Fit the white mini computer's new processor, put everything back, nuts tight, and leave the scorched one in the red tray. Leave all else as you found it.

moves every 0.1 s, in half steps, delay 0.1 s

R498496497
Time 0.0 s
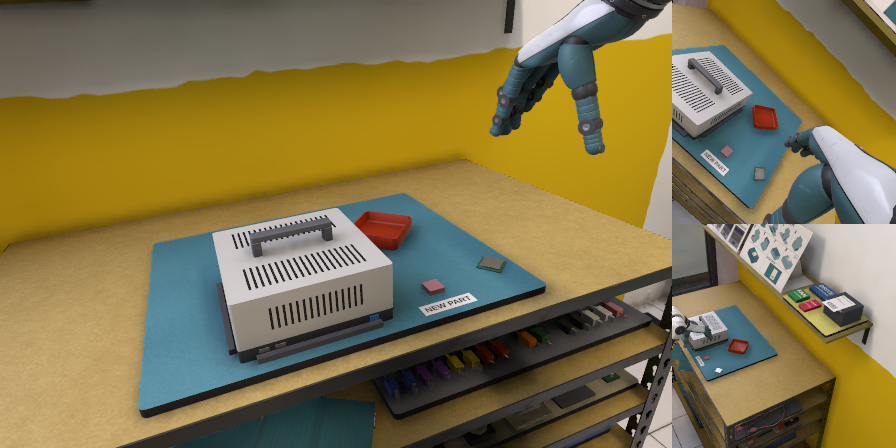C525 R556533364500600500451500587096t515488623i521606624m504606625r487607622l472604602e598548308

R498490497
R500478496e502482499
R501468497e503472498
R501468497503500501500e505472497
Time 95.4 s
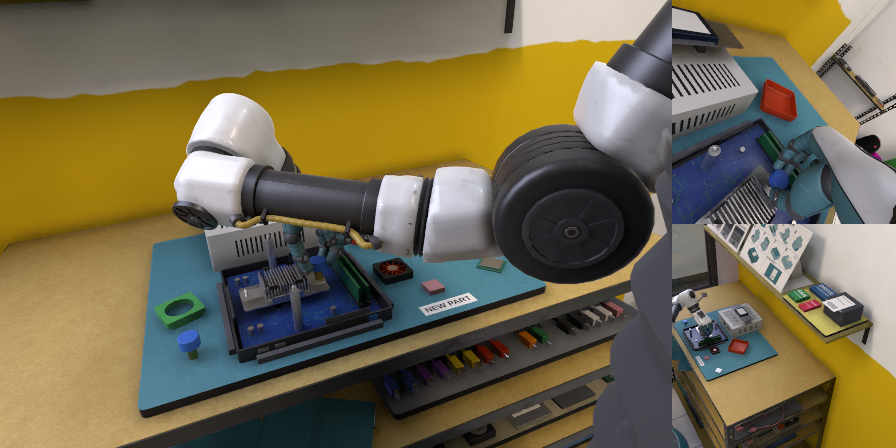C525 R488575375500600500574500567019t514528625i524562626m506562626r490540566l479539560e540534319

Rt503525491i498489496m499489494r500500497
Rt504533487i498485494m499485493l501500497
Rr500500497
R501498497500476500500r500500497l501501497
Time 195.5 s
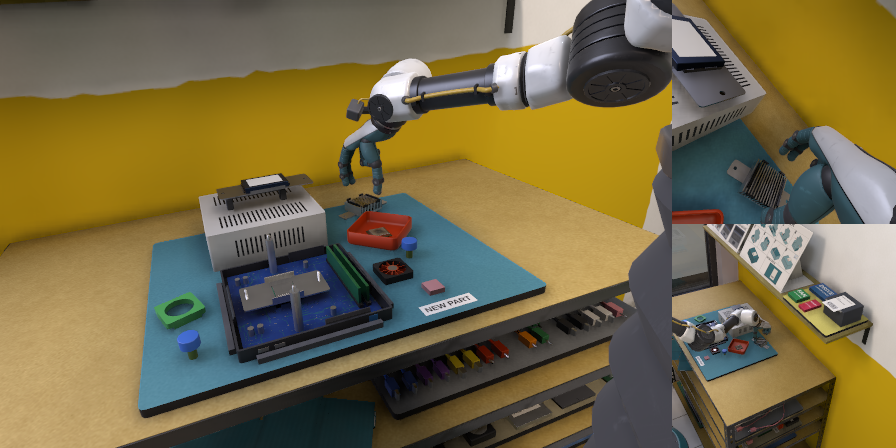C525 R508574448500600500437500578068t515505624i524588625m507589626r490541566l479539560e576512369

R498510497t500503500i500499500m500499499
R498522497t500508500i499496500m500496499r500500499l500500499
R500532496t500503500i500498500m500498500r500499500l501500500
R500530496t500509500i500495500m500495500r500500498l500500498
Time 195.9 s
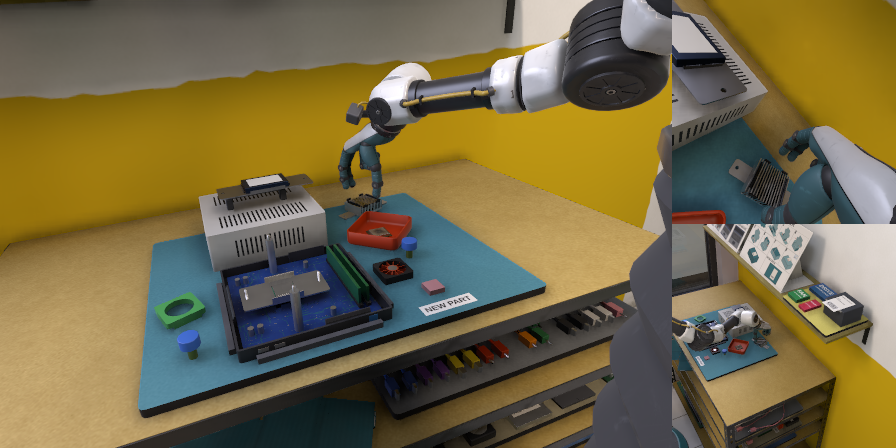C525 R508577448500600500437500578064t515508624i524587625m507587625r490541566l479539559e574513368

R501526497t500497500i500501500m500501500r500500501l500500501
R501518497l500500501
R501508497i500502500m500502500
hold
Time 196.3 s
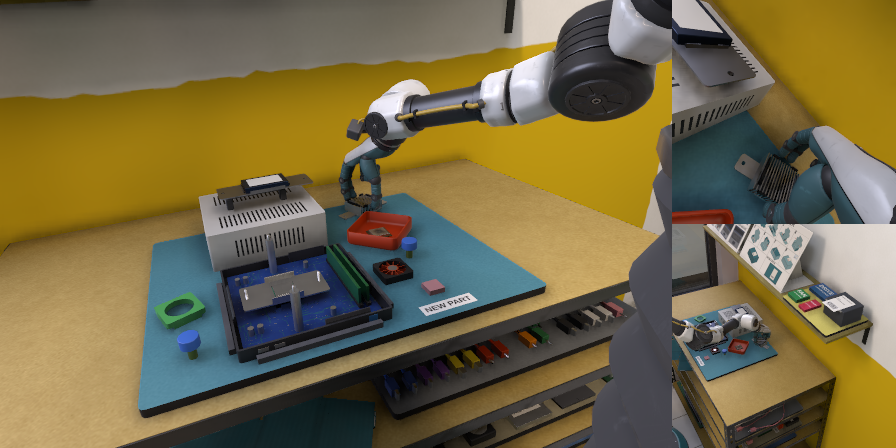C525 R508583448500600500437500578061t515509625i524586625m507586625r490540566l479539560e570515366

hold
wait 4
R503494496
hold
hold
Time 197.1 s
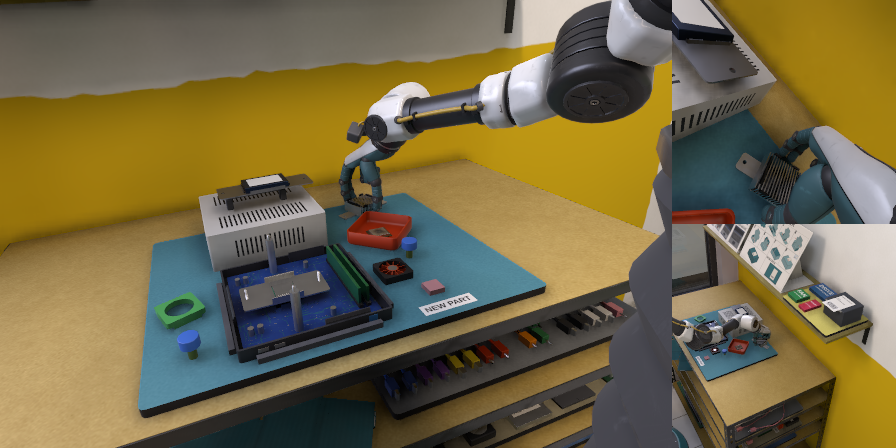C525 R508584448500600500437500578064t515507624i524586625m507586625r490540566l479539560e570515366

hold
Rt500505500i500495500m500495500
hold
Rt500505500i500495500m500495500
Rt500504500i500495500m500495500
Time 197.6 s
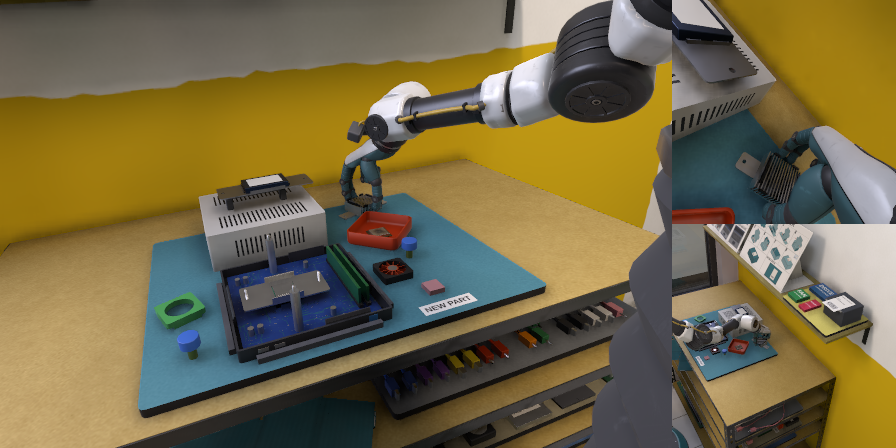C525 R508583448500600500437500578057t515511624i524582625m506582625r490540566l479539560e571515366

Rt500504500i500495500m500495500
Rt500504500i500495500m500495500
Rt500504500i500495500m499500500
Ri500498500m500499500
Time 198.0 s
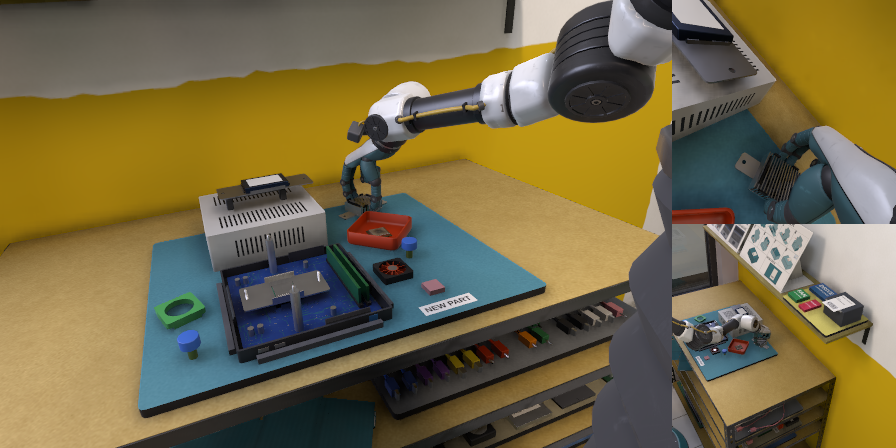C525 R508583448500600500437500578048t515514625i524577626m506577625r490540566l479539560e571515366

Rt501511499i499496499m500496499r500500497l500500498
Rt501517497i499493498m500492498l501500497
Rt501517497i499492499r500500497
Rt501518497i499490499m500490498r500500497l501501497
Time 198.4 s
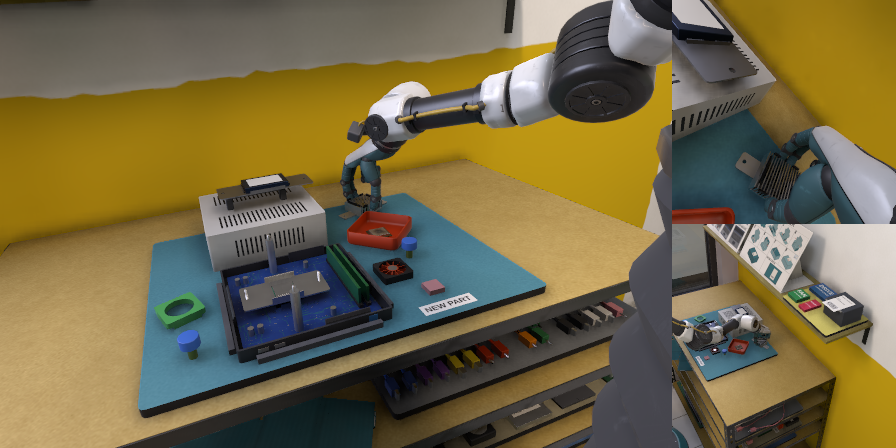C525 R508583448500600500437500578045t515516624i523577625m506577625r490540564l479539558e571515366

Rr500500497
Rr500500497l500500498
Rr500500497l500500498
hold
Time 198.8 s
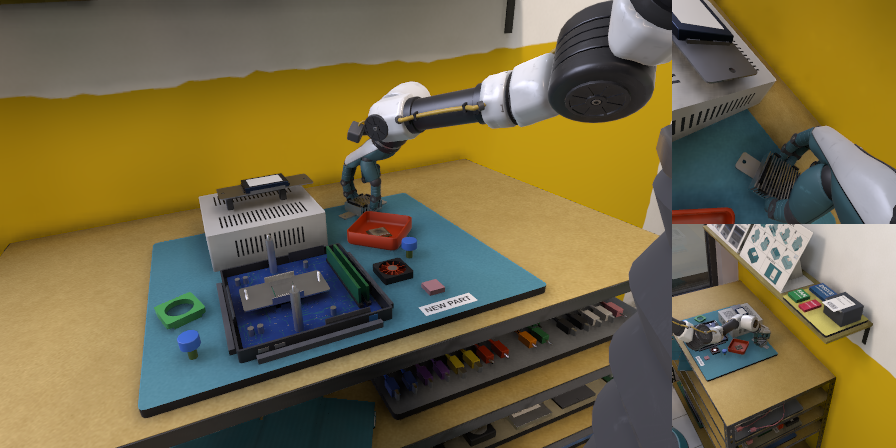C525 R508583448500600500437500578045t515516624i523576626m507576625r490540560l479539555e571515366

R500494496r500501497l500501498
R500488496
R497472490
R494446481m499491498r499501499l500501499
R488426466500504500500
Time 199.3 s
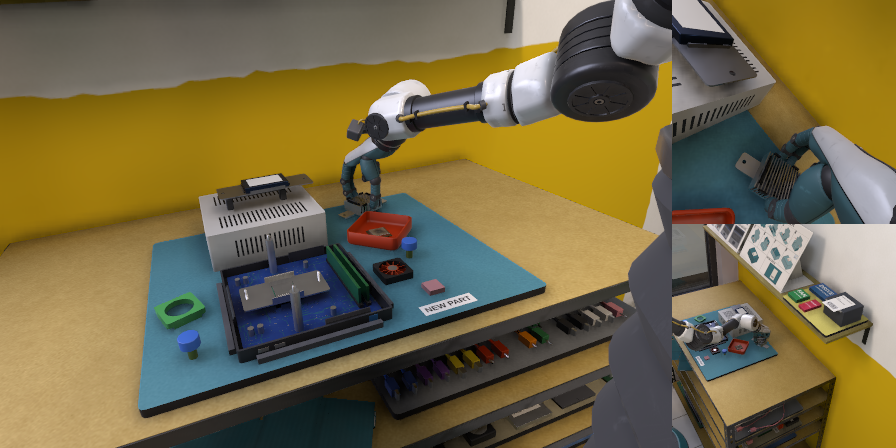C525 R508582447500600500437500578045t515516624i523576626m507576625r490541557l479540552e572515366

R484416452500506500500
R480414445500506500500r500501499l500501499
R480414445500506500500
R477420442500508500500
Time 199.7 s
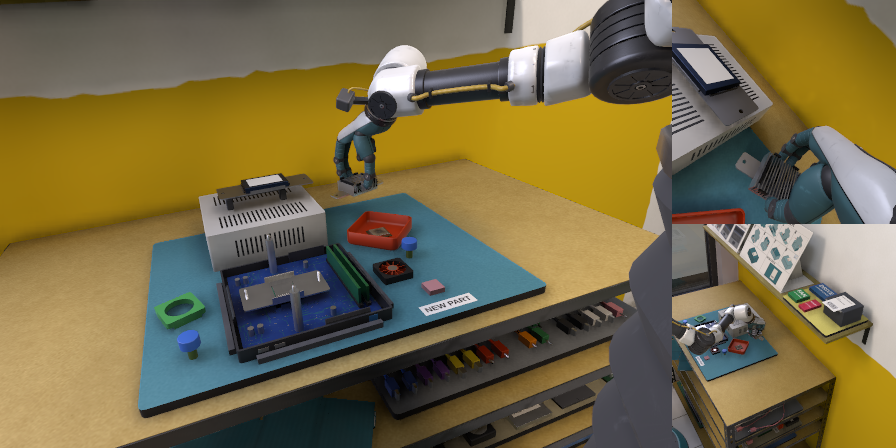C525 R505567440500600500440500580045t515516624i523576626m506576625r490542556l478542551e583511369

R475434439500508500500
R471456429499508498500
R468480419497508499500
R463500410498510501500
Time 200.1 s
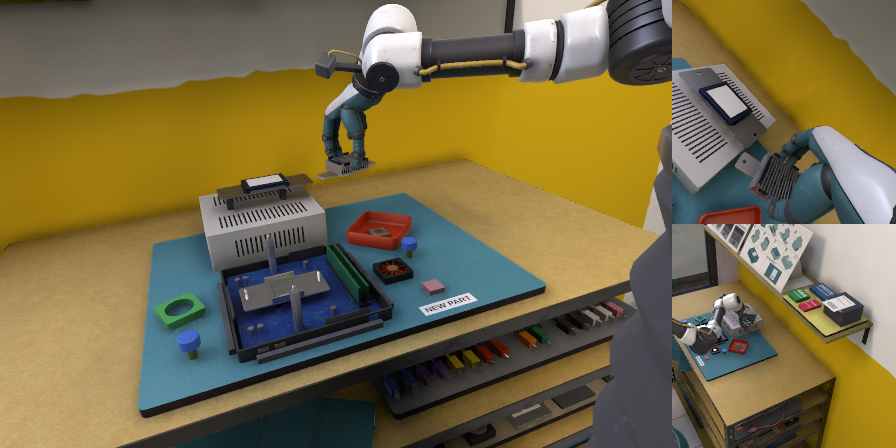C525 R500555428500600501444499583045t515516624i523576626m506576625r490543556l478542551e587508371

R461512407500512500500
R462514409500512500500
R461514407500510500500
R462514409500510500500
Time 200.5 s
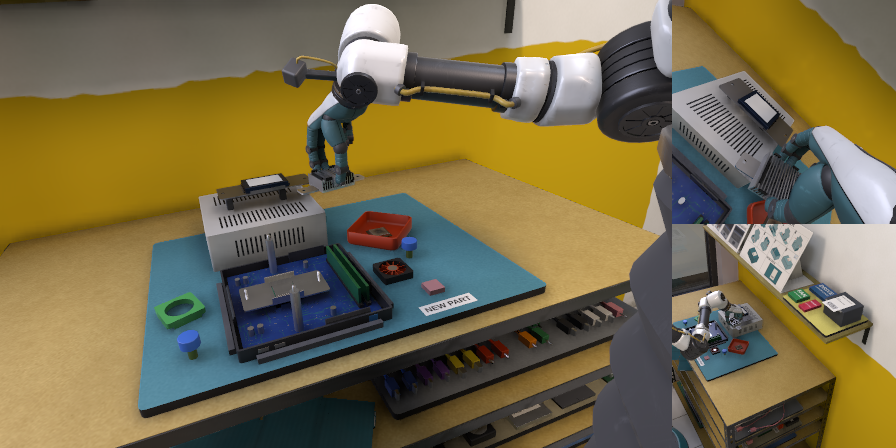C525 R493556410500600500451500587045t515516624i523576626m506576625r490543556l478542551e579522359

R462514409499510498500
R463516406499512498500
R462518409500512500500
R464524412500510500500
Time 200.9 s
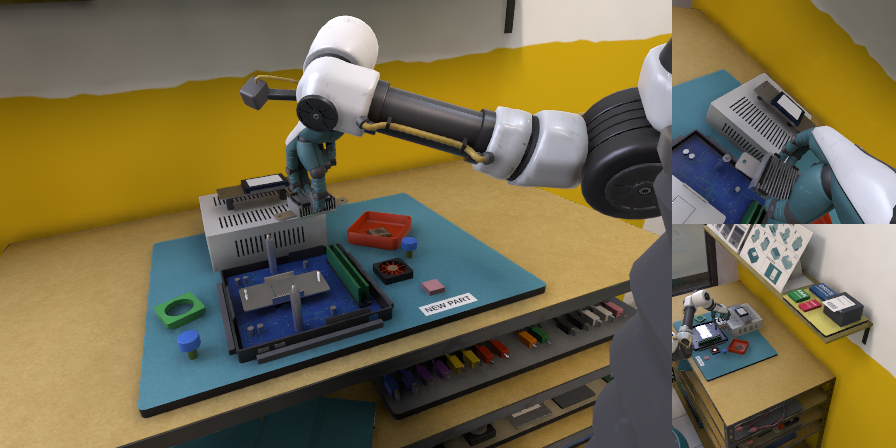C525 R485560392500600500457500590045t515516624i523576626m506576625r490543556l478542551e567535340

R465534414500510500500
R470540423500510500500
R474544434500508500500
R483540454
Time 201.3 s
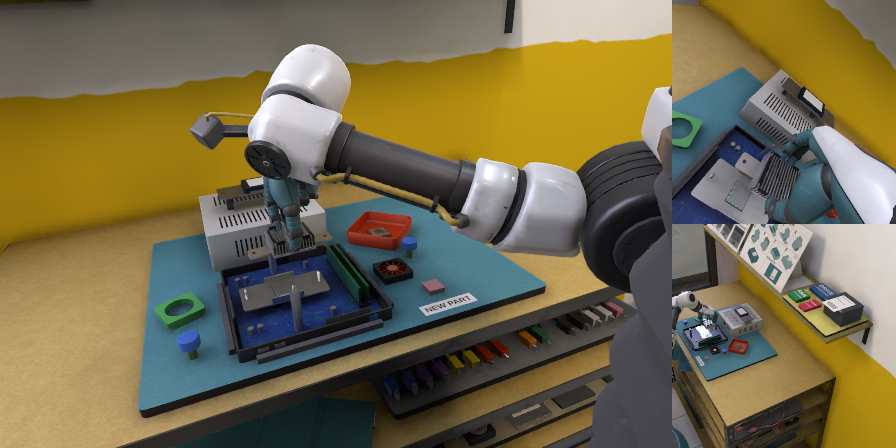C525 R478566376500600500464500593045t515516624i523576626m506576625r490543556l478542551e557540320

R492530477500502500500
R499518494
R502506499t500518497m500491498
hold
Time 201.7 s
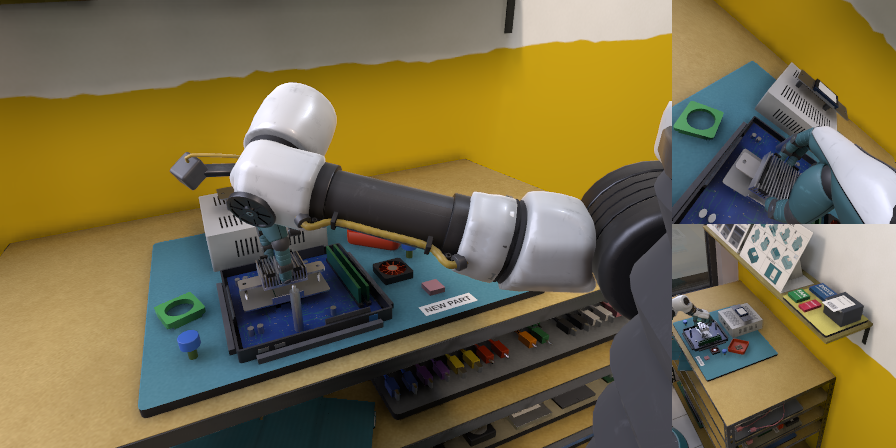C525 R476573370501600500466500594045t515516624i523576626m506576625r490543556l478542551e555541313

hold
hold
R499500498
R499506498
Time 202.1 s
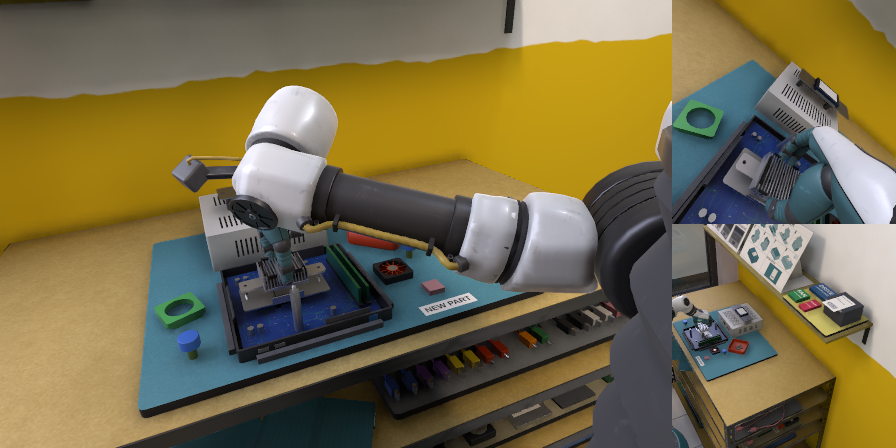C525 R476574370500600500466500594045t514516624i523576626m506576625r490543556l478542551e556541313

R499510498
R502510499
R501510497
R501508497
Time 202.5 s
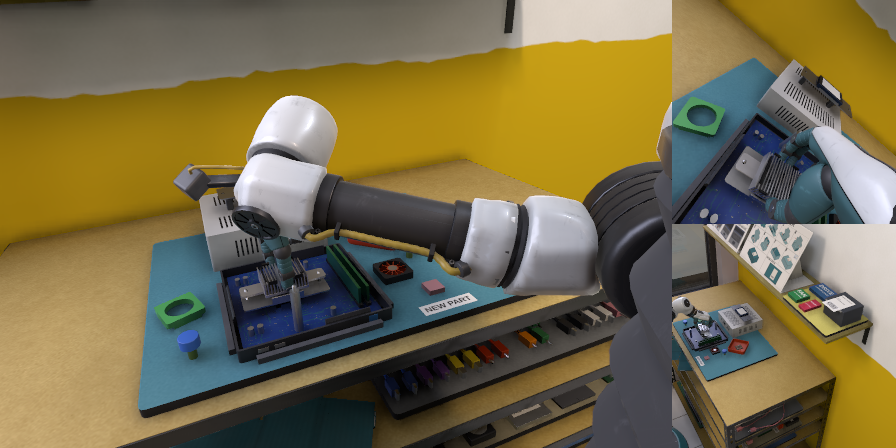C525 R476576370500600500466500594045t514516624i523576626m506576625r490543556l478542551e556541313

R499506498
R499506498
hold
hold
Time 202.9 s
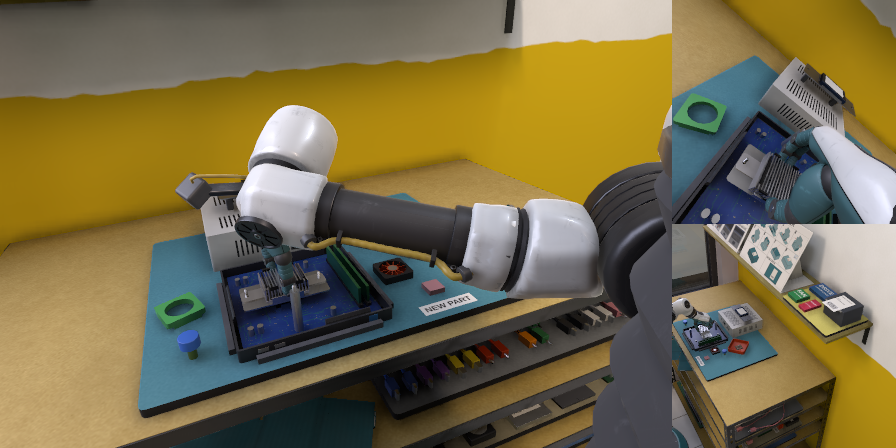C525 R476578370500600500466500594045t514516624i523576626m506576625r490543556l478542551e556541313

hold
Rt501515498i500492499m500492498
Rt500506499i500497499m500497499
Rt500499500i500501500m500501500
R501498497t500497500i500503500m500503500
Rt500496500i500505500m500505500
Rt500491500i500510500m500510500r500500503l501498502
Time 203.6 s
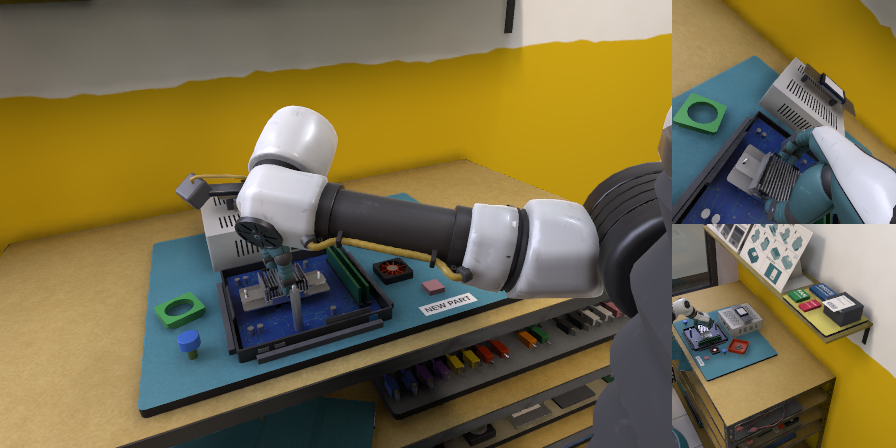C525 R476578370500600500466500594049t514514624i523578625m506578625r490543556l478542551e556541313

Rt501493500i500507500m500507500r500499504l500499503
Rt501496500r500498507l501498506
Rt501500500l500499504
Rr500500503
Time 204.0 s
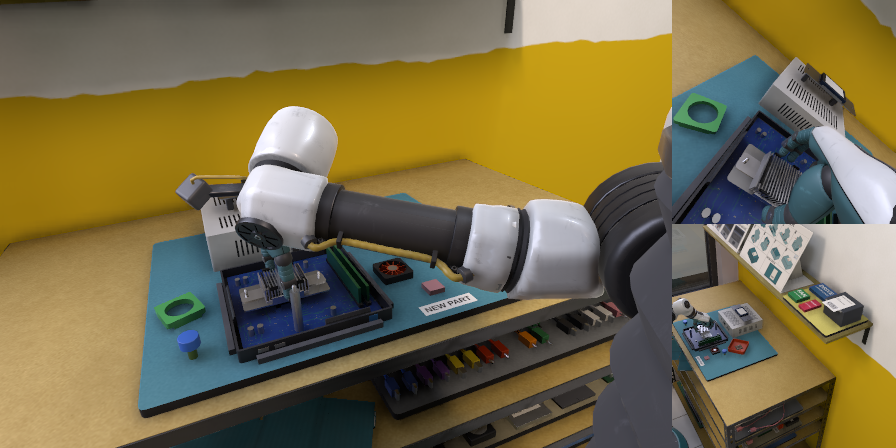C525 R476578370500600500466500594065t515507625i524586625m506586625r490541560l478540554e556541312

Rr500500502l500500502
Rr500500502
Rr500500502
Rr500500502l501500501
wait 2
R500498500l500499501
hold
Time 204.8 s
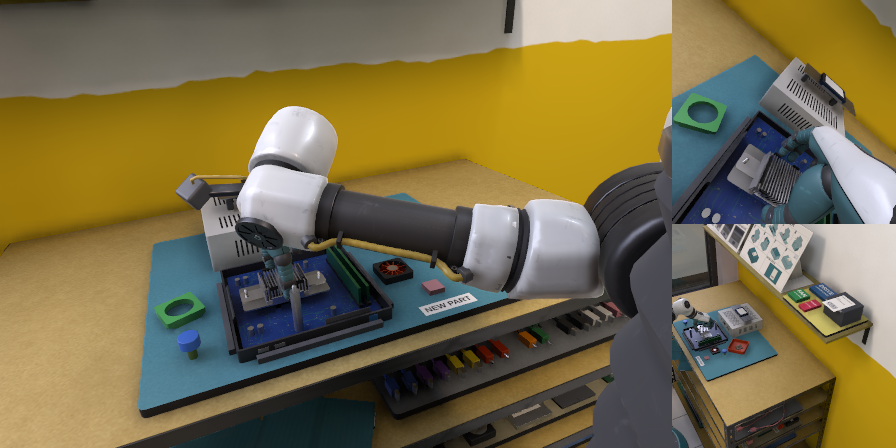C525 R476578370500600500466500594064t515507624i524586625m506586625r490541566l479540559e556541312

hold
hold
R501480497
R501464497
R499454498
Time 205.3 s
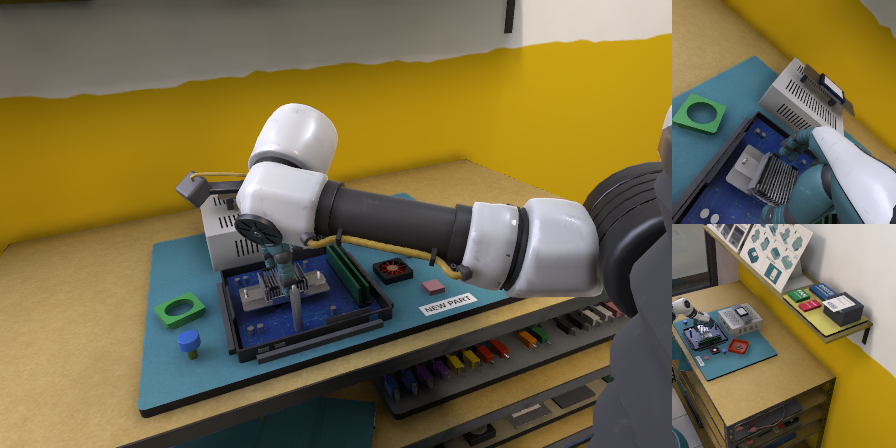C525 R476576370500600500466500594064t515507624i524586625m506586625r490541566l479539560e556541313

R501458497
R501472497
R504486500500496500500
R518496508500474500500
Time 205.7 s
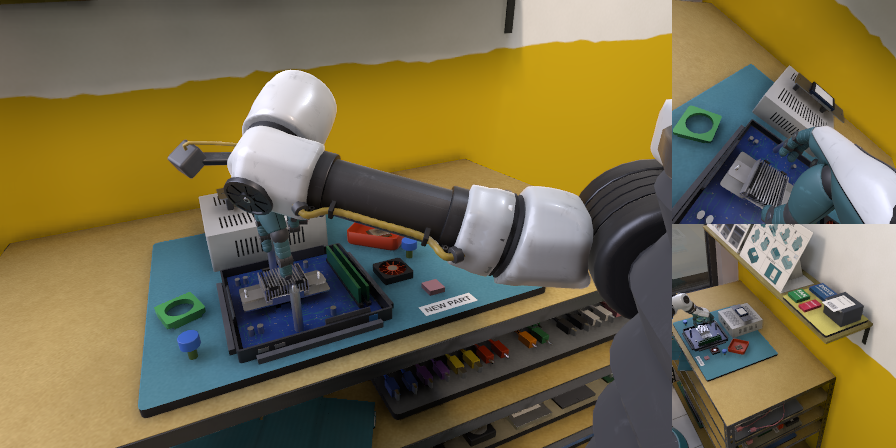C525 R476570370500600500466500594064t515507624i524586625m506587625r490541566l479539560e555540313

R536494519500450500500
R549492525500436500500
R551492526500432500500
R550494524500430500500
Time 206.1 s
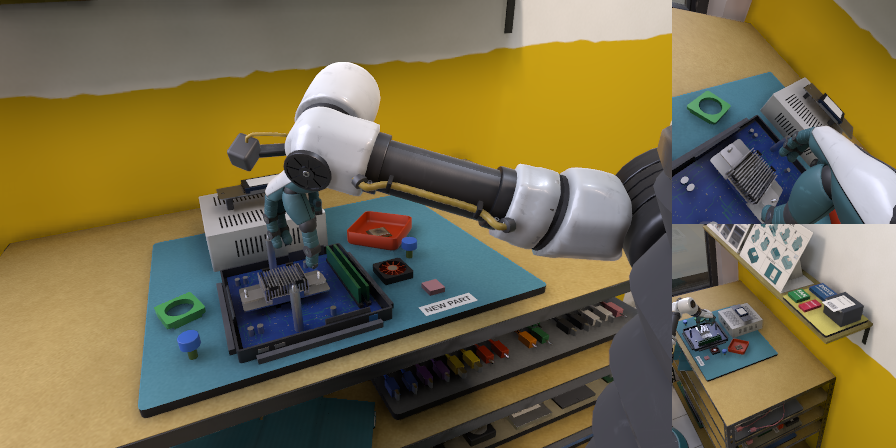C525 R483569374501600500437500578064t515507624i524586625m506587625r490541566l479539560e567541322

R548496521500430500500
R546496520498432501500
R547498522498434501500
R548498524498434501500
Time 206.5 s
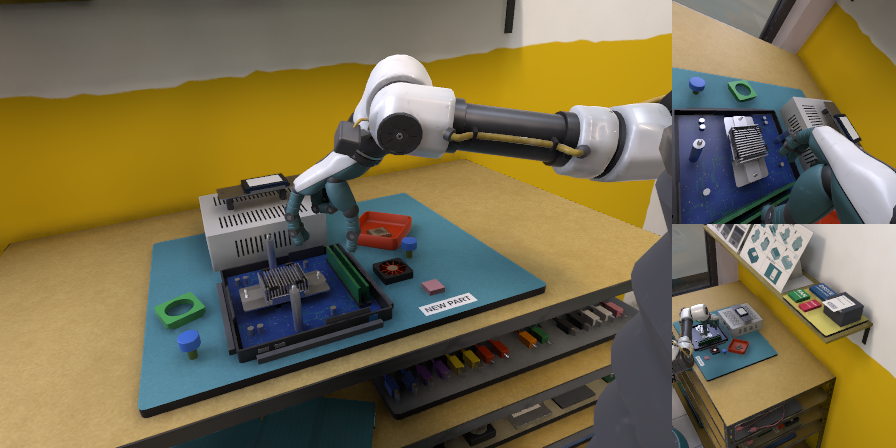C525 R493569379500600500408500540064t515507624i524586625m506587625r490541566l479539560e589531344

R548500524500432500500
R546500525500434500500
R544502526500436500500
R542502525497440499500
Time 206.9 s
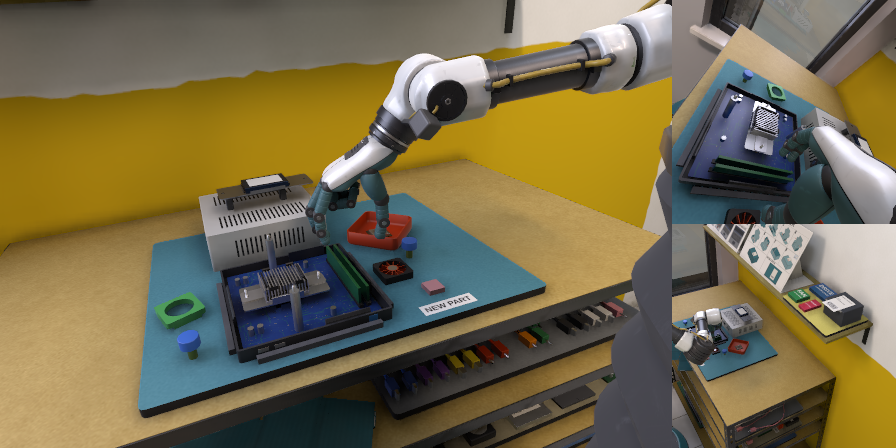C525 R502570384500600501400500495064t515507624i524586625m506587625r490541566l479539560e602506367

R539500524497442499500
R541500523500442500500
R543502524500438500500
R547502522500434500500
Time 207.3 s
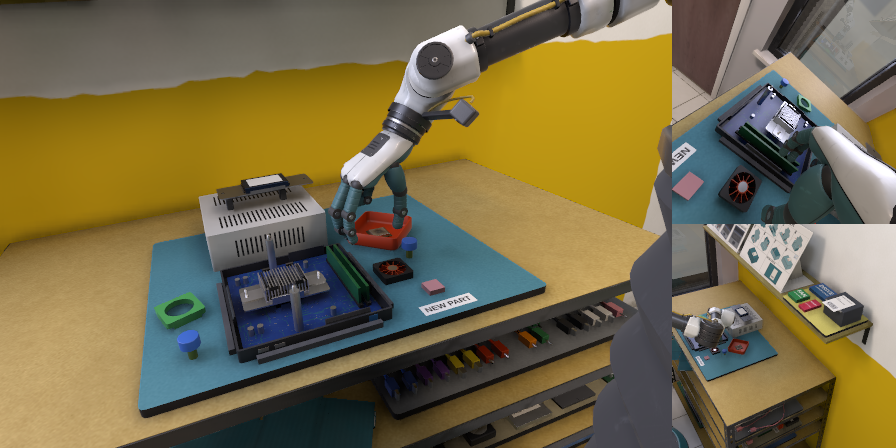C525 R511571389500600501410501456064t515507624i524586625m506587625r490541566l479539560e600487378

R546502520498432501500
R547504522497432499500
R547506522499432498500
R539506517499444498500
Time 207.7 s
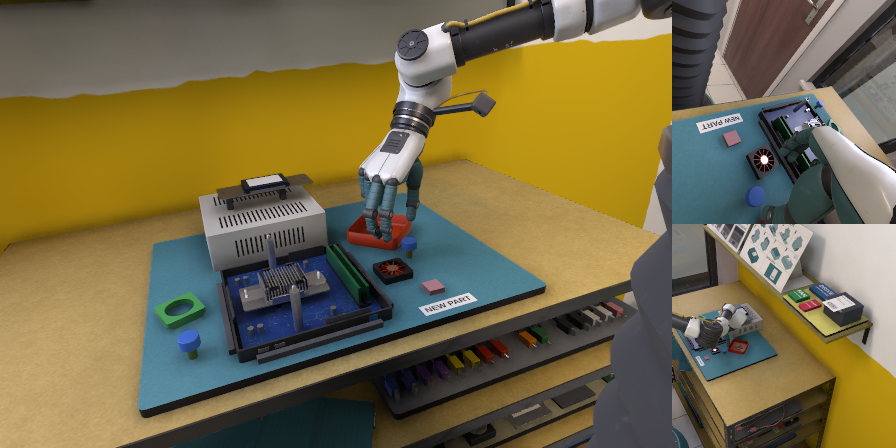C525 R520572394500600500440500420064t515507624i524586625m506587625r490541566l479539560e596491378

R523502508500468500500
hold
R501498497501498497500
hold
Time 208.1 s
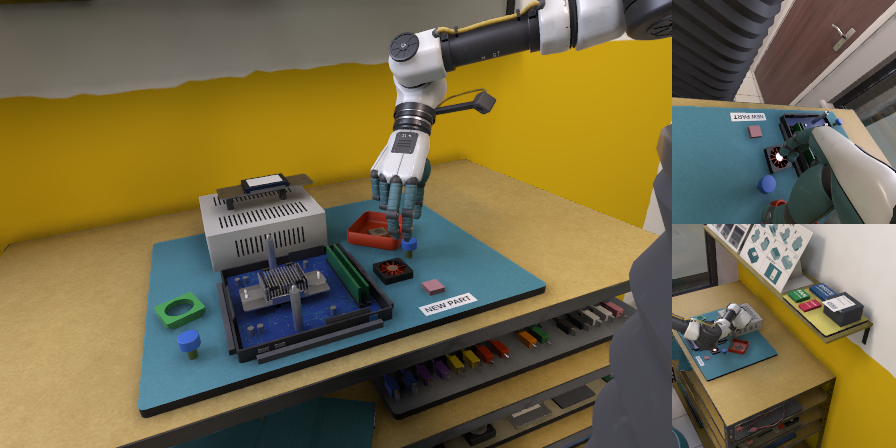C525 R524573396499600500457499410064t515507624i524586625m506587625r490541566l479539560e592496377

hold
R499508498t500504500i500496500m500495500
R499520498t500512500i500488500m500488500
R499528498i500488500m500488500
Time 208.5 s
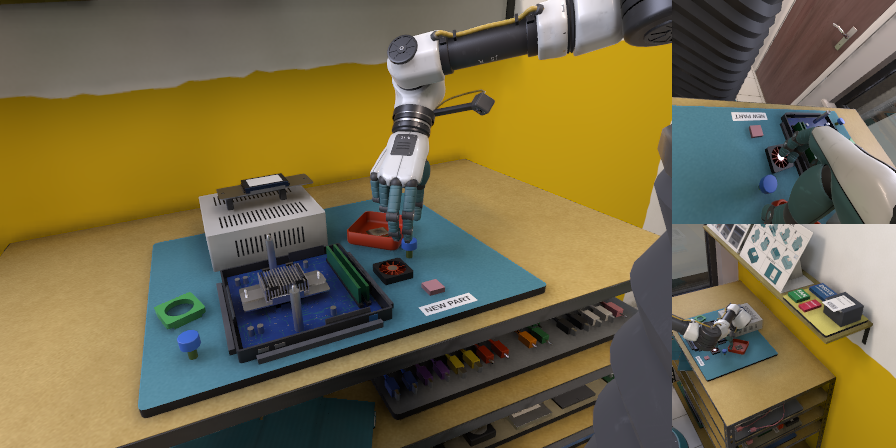C525 R524574396500600500457500410059t515509625i524584626m506584625r490541566l479539560e592498376

R501528497t500511500i500490500m500493500
R500524496t500503500m500495500
R498516497t500503500
R499508498i500498500
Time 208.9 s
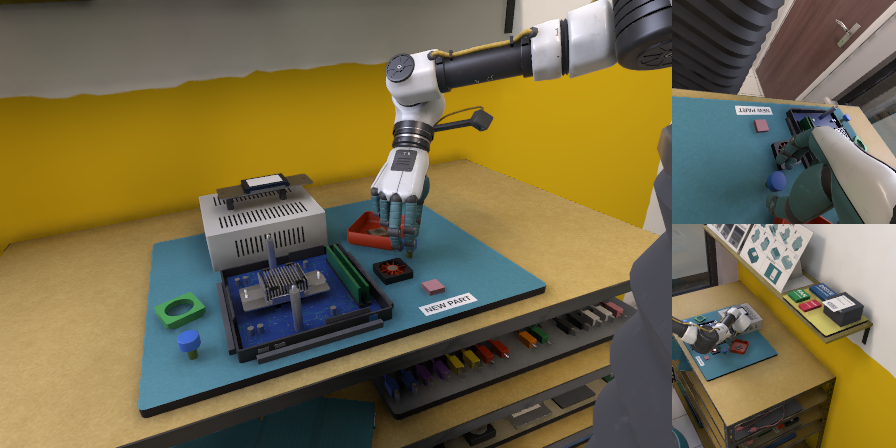C525 R524580395500600499457500410037t515520625i524572626m506573625r490541566l479539560e590504373

Rt500508499i500496499m500496499r500500498l500501498
Rt500501500i500501500m500499500r500499500l500501500
Ri500502500m500501500
Rr500500501
Rt500505500i500495500m500495500
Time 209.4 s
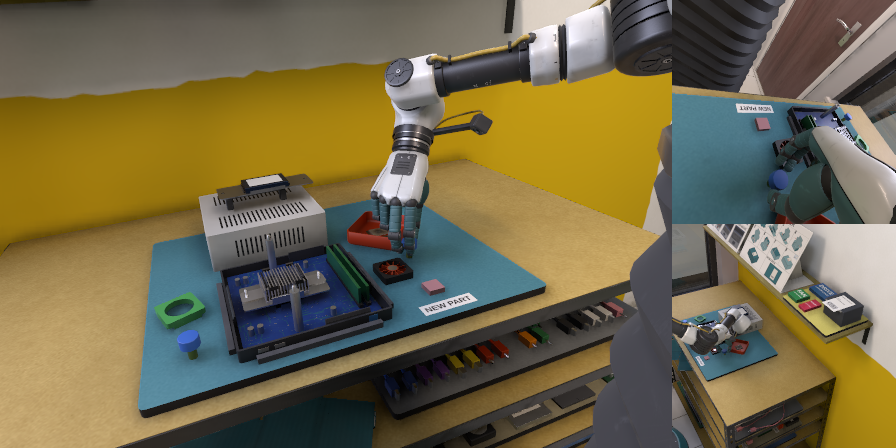C525 R524581396500600500457500410033t515523624i524571625m506571625r490540566l478540559e589505372

Ri500495500m500495500
Rt500506500i500495500m500495500
Rt500505500i500495500m500495500
Rt500504500i500495500m500495500
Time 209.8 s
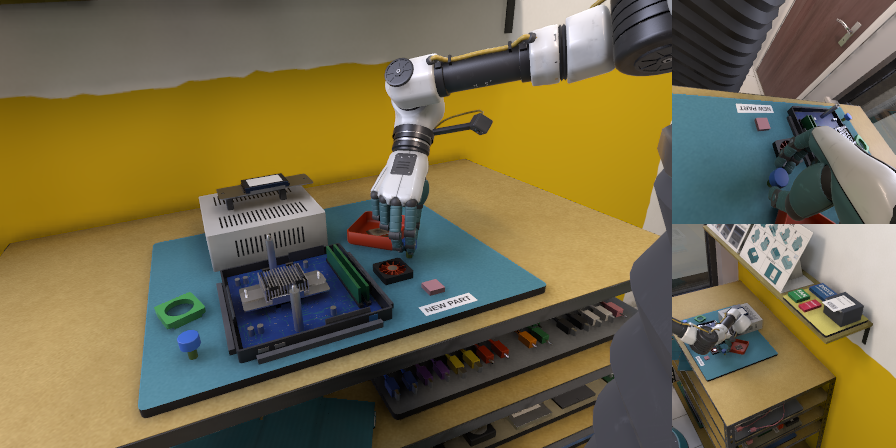C525 R524581396500600500457500410022t515529625i524566625m506566625r490540566l478540560e589505372

Rt500499500i500495500m500499500
Rt500505498i500499499m500499499
Rt501511497i499497499m500497498r500500497l501500498
Rt501513497m500496499
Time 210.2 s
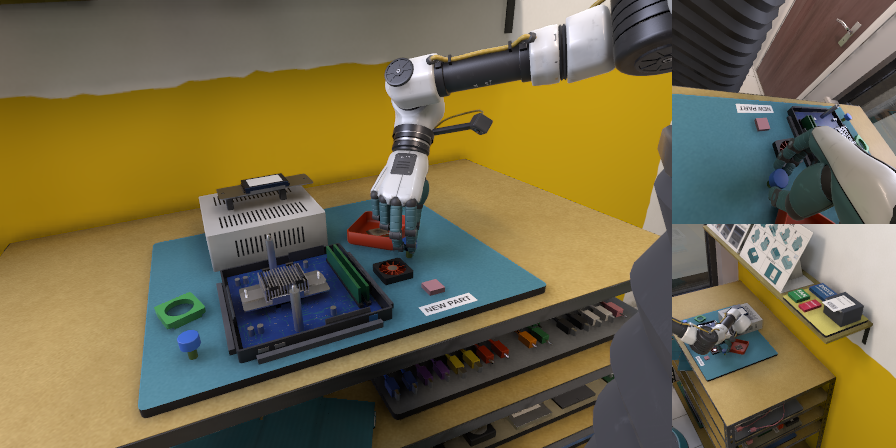C525 R524581396500600500457500410019t515529624i524564625m506564625r490540566l478540560e589505372

Rt501510498i499496499m500495499r500500497l501500497
Ri499495498m500495498r500500497
Ri499494498r500500497l500500498
Rt501510497r500500497l500500498
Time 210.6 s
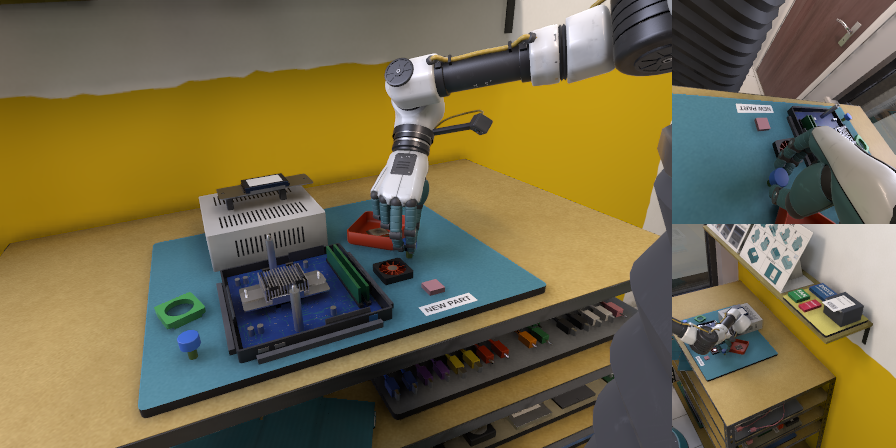C525 R524581396500600500457500410018t515530624i523564625m507564625r490540562l479540556e589505372

hold
Rr500500497l500501498
hold
R501492497r500501498l500501498
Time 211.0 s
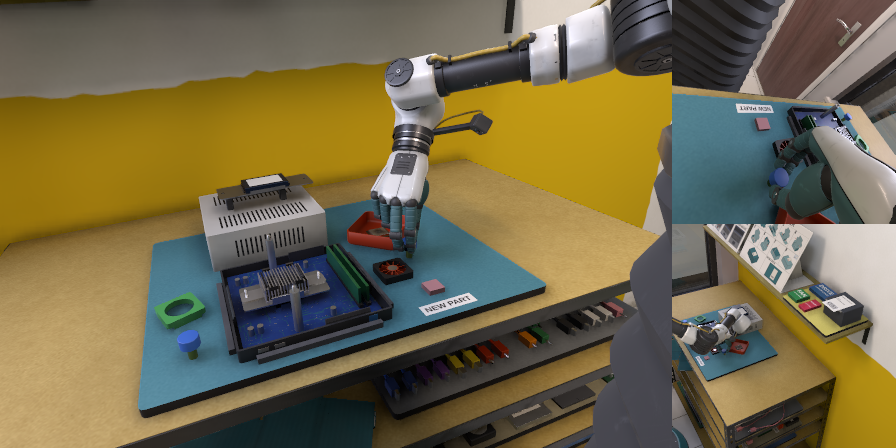C525 R524581396500600500457500410018t515530624i523564625m507564625r490540559l479540554e589505372

R497484495
R484464488501496502500
R467450477501492502500r499501499l500501498
R443450463500486500500
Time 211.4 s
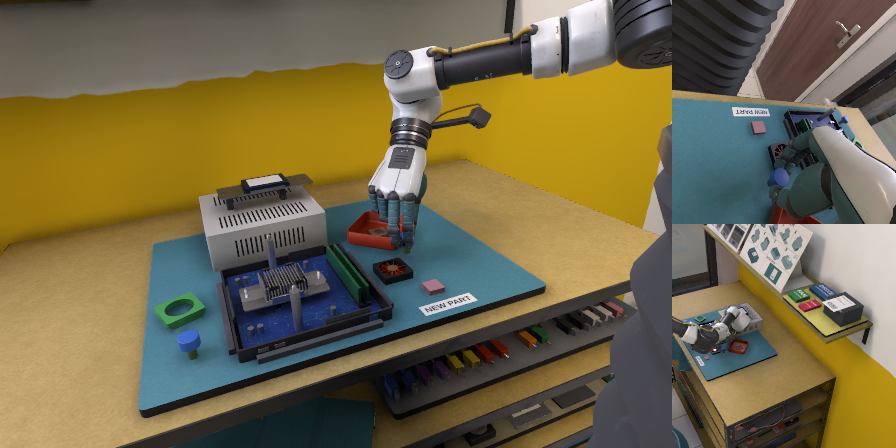C525 R522577395500600500458500409018t515530624i523564625m507564625r490541558l478541552e590503373

R421462450500482500500
R410472445500480500500t500510497r500501499
R409474444502478499500
R409474444502478499500
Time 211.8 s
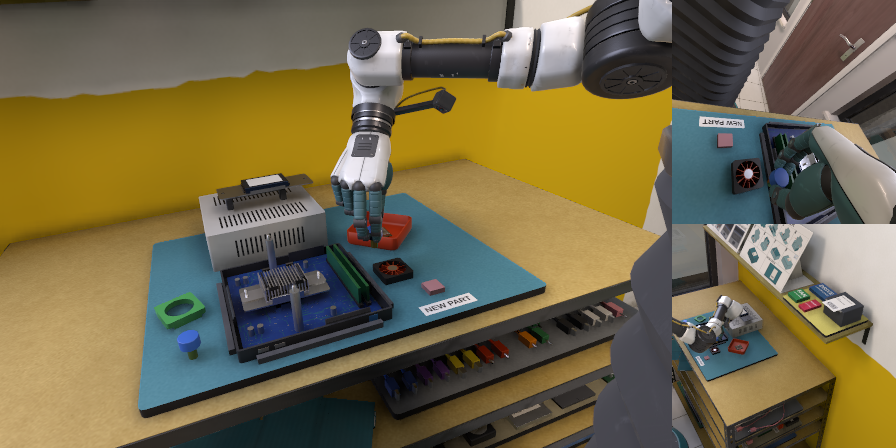C525 R507570386500600500470500405018t515530624i523564625m507564625r490542556l478542551e580510370

R412476446500480500500
R426492454500482500500
R444512462500486500500
R471522477t501511497m499495498r500501500
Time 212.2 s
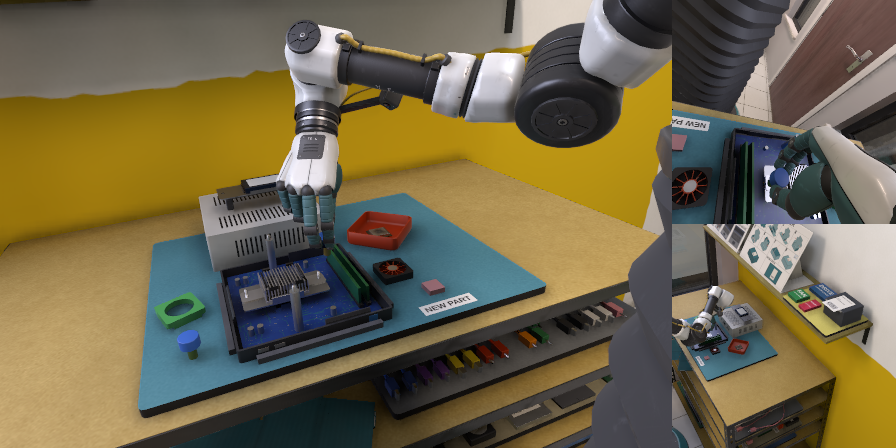C525 R491567376500600500483500401018t515530624i523564625m507564625r490542556l478542551e560520360

R490518490
R502510499
hold
Rt501512497
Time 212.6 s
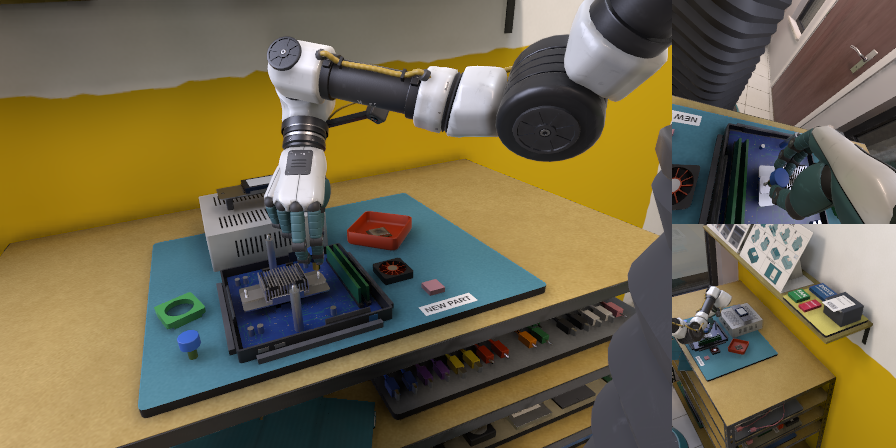C525 R488571374500600500485500401018t515531624i523564625m506564625r490543556l478542551e554522356

hold
Rm500494498
R501496497500494500500t501512496i500494498
R502498499500488500500t501513496
R502500499500486500500
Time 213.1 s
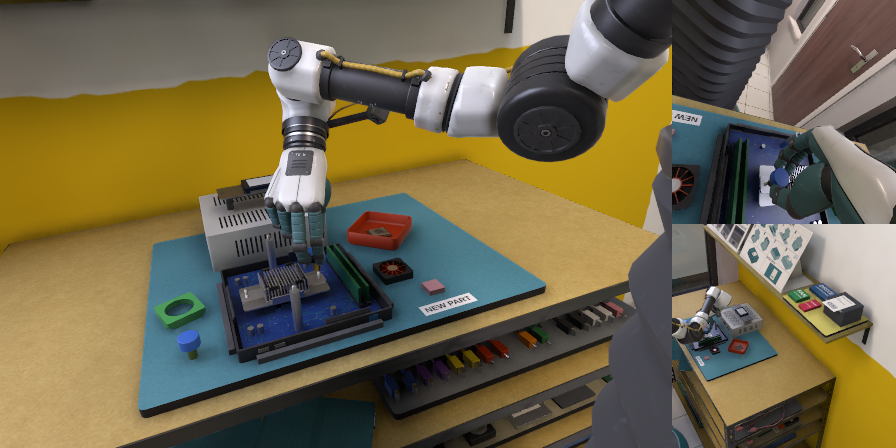C525 R488571374500600500486500401018t515531624i524563625m506564625r490543556l478542551e553522356

R502504499
R501508497
R501508497
R501506497
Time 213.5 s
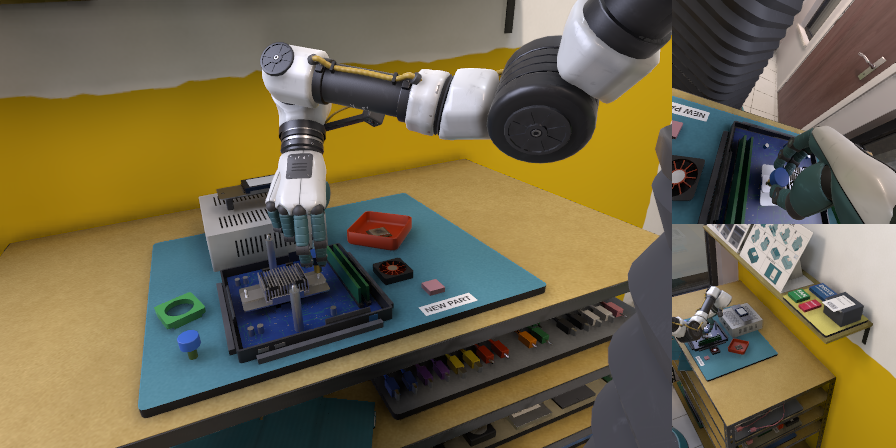C525 R488573374500600500492500400017t515531624i524563625m506564625r490543556l478542551e551522355

hold
hold
hold
R503502496
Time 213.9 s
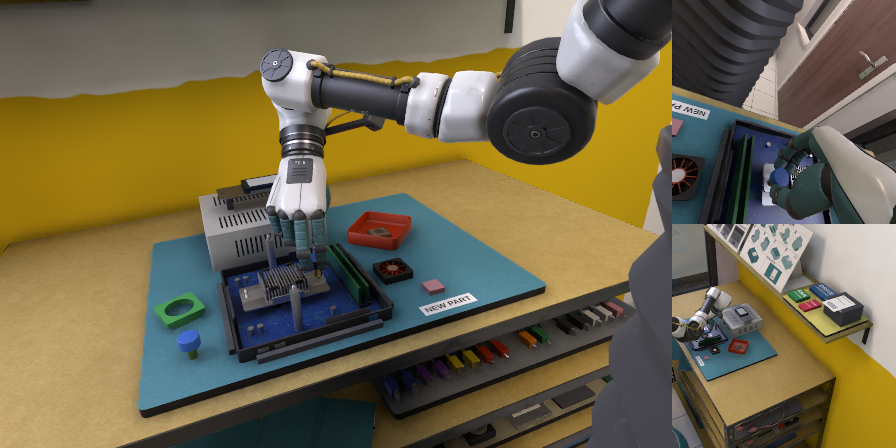C525 R488574374500600500492500400017t515531624i524563625m506564625r490543556l478542551e551522354

R502508495
R502506495500504500500
R500500496500514500500
R500500496500548500500
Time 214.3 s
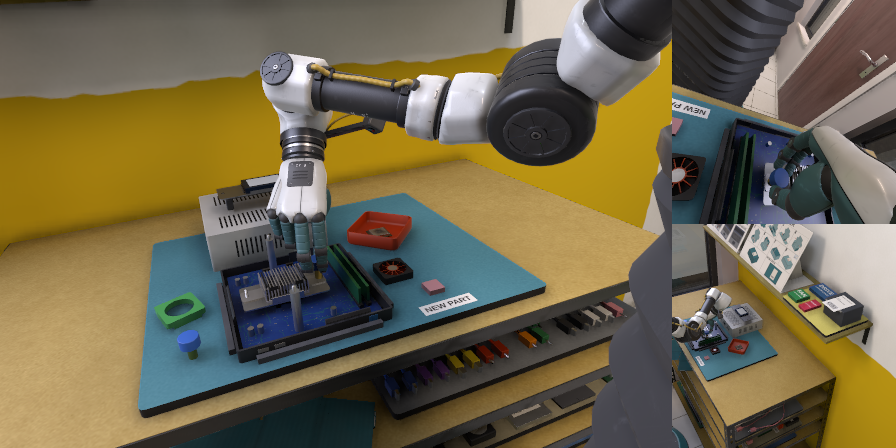C525 R488575374500600500491500400017t515530624i524562624m506562624r490543556l478542551e551522354

R500502496500586500500t502515496i498495499
R501500497500608500500
R501500497501612502500
R500500496501610502500
